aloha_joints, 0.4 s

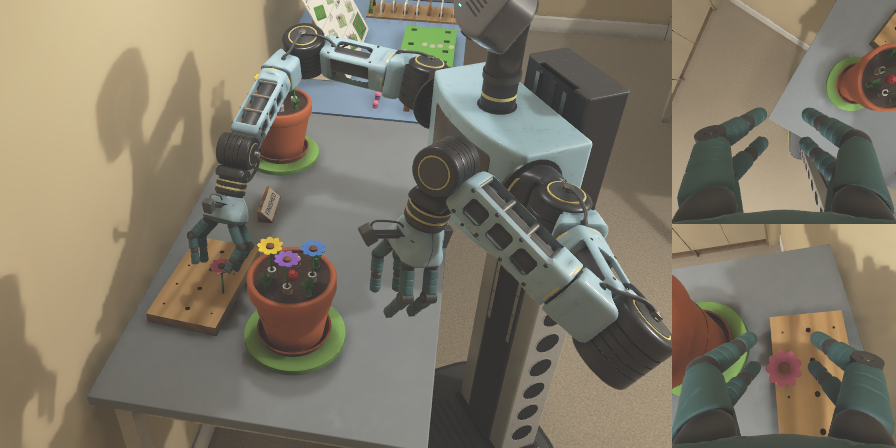R joints 98 50 -112 102 -89 39 -88, 556 -122 123, 37 44 -82, 76 -65 0, 55, tips 19 -35 131, 19 36 131, -19 36 131, -19 -35 131. L joints 98 77 -59 131 -75 109 -33, 361 272 330, 26 0 -96, 0 -100 0, 35, tips 19 26 131, 19 -26 131, -19 -26 131, -19 26 131. Torso joints 680. Base. Camera 686 914 1038, -27 -73 -63, -94 34 0
[1.705, 1.336, -1.026, 2.293, -1.308, 1.895, -0.581, 0.32, 0.019, 0.026, 0.131, 0.019, -0.026, 0.131, -0.019, -0.026, 0.131, -0.019, 0.026, 0.131, 1.719, 0.870, -1.950, 1.786, -1.558, 0.681, -1.529, 0.49, 0.019, -0.035, 0.131, 0.019, 0.036, 0.131, -0.019, 0.036, 0.131, -0.019, -0.035, 0.131, 0.680, 0.000, 0.000, 0.000]

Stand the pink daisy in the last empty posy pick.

[1.705, 1.335, -1.026, 2.293, -1.308, 1.896, -0.581, 0.32, 0.019, 0.026, 0.131, 0.019, -0.026, 0.131, -0.019, -0.026, 0.131, -0.019, 0.026, 0.131, 1.710, 0.868, -1.953, 1.782, -1.566, 0.672, -1.528, 0.50, 0.019, -0.036, 0.131, 0.019, 0.036, 0.131, -0.019, 0.036, 0.131, -0.019, -0.036, 0.131, 0.680, 0.000, 0.000, 0.000]
